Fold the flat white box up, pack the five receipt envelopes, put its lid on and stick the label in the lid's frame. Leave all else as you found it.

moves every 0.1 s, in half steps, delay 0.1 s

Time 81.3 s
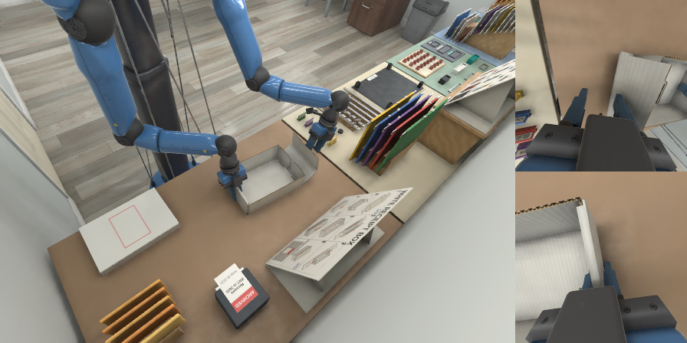C554 R500725378518595473417501445014e410668402 L571711426475594476420466451064e513660473

L453496467489500510512
L459494470486502512500
L468496476482504517500
L472500478484502517500
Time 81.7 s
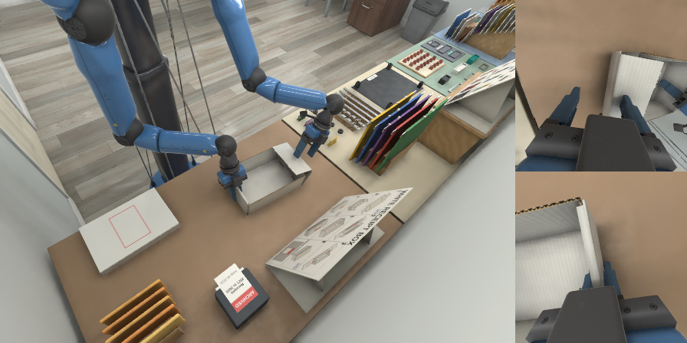C554 R500725378518595473417501445014e410668402 L562709420466588467423454456076e510661473

L474500478490502512500
L483502484495502505500
hold
L500502498
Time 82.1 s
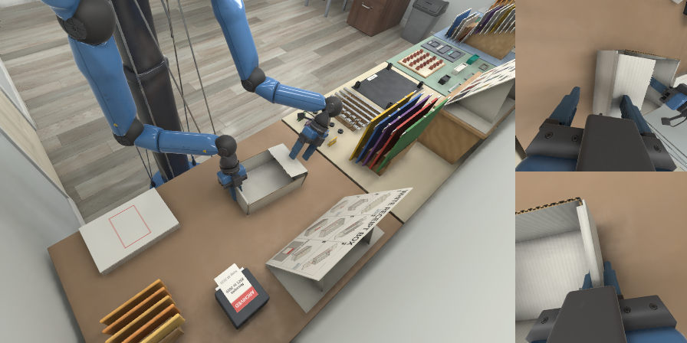C554 R500725378519595473417501445014e410668402 L558709417461584463425447459076e510662473

hold
L499502496500500500487
L484498488
L466494477503500495483
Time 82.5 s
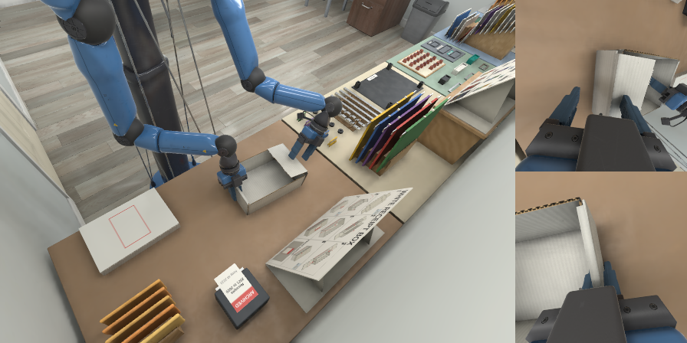C554 R500725378518595473417501445014e410668402 L557709416461584462425447460070e508662473

L459494472508498485500
L462498473513496476500
L466502477514496470500
L475510481515494467496
